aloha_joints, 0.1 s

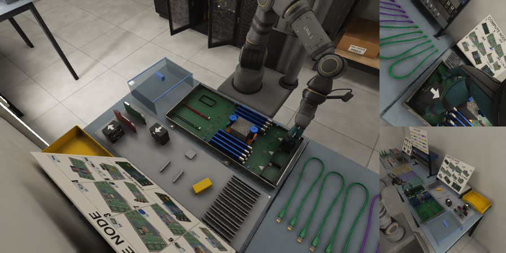R joints -20 -1 41 111 -36 57 78, 320 308 84, -2 0 -100, 100 0 -2, 70, tips 13 -2 105, 18 81 105, 3 81 105. Torso joints 367. Base. Camera 822 309 684, -42 -40 -81, -63 77 -5
[-0.345, -0.022, 0.724, 1.929, -0.636, 1.001, 1.365, 0.87, 0.013, -0.002, 0.105, 0.018, 0.081, 0.105, 0.003, 0.081, 0.105, 0.367, 0.000, 0.000, 0.000]

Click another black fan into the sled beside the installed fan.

[-0.343, -0.031, 0.720, 1.919, -0.623, 1.009, 1.346, 0.86, 0.012, -0.002, 0.105, 0.018, 0.080, 0.105, 0.003, 0.080, 0.105, 0.367, 0.000, 0.000, 0.000]
